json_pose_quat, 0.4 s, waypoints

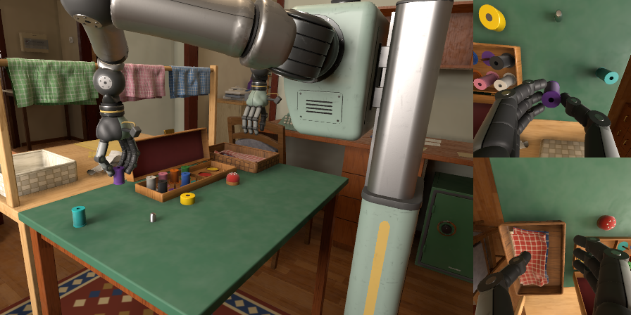R 401 -268 171, -1 1 -100, 1 100 1, 69, tips 0 -44 145, 23 43 146, 0 43 147, -23 43 146. L 548 267 112, 1 -4 -100, 9 100 -4, 24, tips 0 21 145, 23 -17 146, 0 -22 147, -23 -18 146. Base. Camera -148 809 389, 49 -83 -27, -85 -52 4
{"right": {"position": [0.401, -0.268, 0.171], "rotation": [0.005, -0.004, -1.000, -0.003], "gripper": 0.069, "thumb": [0.000, -0.044, 0.145], "index": [0.023, 0.043, 0.146], "middle": [0.000, 0.043, 0.147], "ring": [-0.023, 0.043, 0.146]}, "left": {"position": [0.548, 0.267, 0.112], "rotation": [0.005, 0.044, 0.999, -0.021], "gripper": 0.024, "thumb": [0.000, 0.021, 0.145], "index": [0.023, -0.017, 0.146], "middle": [0.000, -0.022, 0.147], "ring": [-0.023, -0.018, 0.146]}, "base": [0.000, 0.000, 0.000]}

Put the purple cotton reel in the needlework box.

{"right": {"gripper": 0.070}, "left": {"position": [0.515, 0.188, 0.113], "rotation": [0.002, 0.044, 0.999, -0.022], "gripper": 0.010, "thumb": [0.000, 0.017, 0.144], "index": [0.023, -0.018, 0.146], "middle": [0.000, -0.016, 0.145]}}
